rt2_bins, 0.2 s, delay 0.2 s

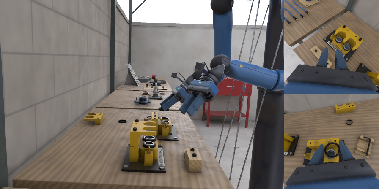R 423 -120 119, 74 -19 -64, -24 -97 1, 50. L 473 220 173, 68 21 -71, 29 -96 -1, 25. Base. Camera 862 969 348, -28 -95 -15, -96 28 3

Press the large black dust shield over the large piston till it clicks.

0 128 128 123 128 128 128 130 128 128 128 128 128 128 187 128 128 128
